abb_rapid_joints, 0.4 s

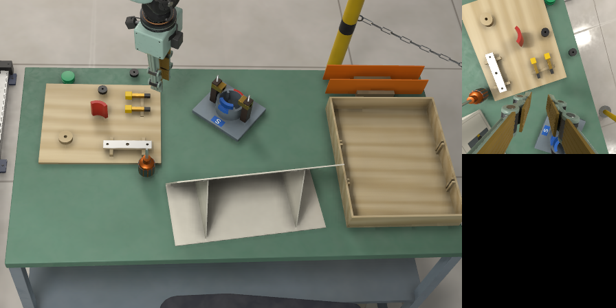R joints -5 44 91 0 42 60, 892 77 184, 5 0 -100, 82 57 4, 34. Torso joints 155. Base. Camera 249 -1007 1740, 37 42 -83, 84 -53 10
MoveAbsJ [-5.1,43.8,90.8,-0.2,42.5,60.3], vmax, fine, tool0;
g_MoveTo 34.4;
Set_torso [155.0];
Set_base [0.0,0.0,0.0];

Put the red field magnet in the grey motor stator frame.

MoveAbsJ [-9.3,39.4,102.5,-0.1,36.6,56.8], vmax, fine, tool0;
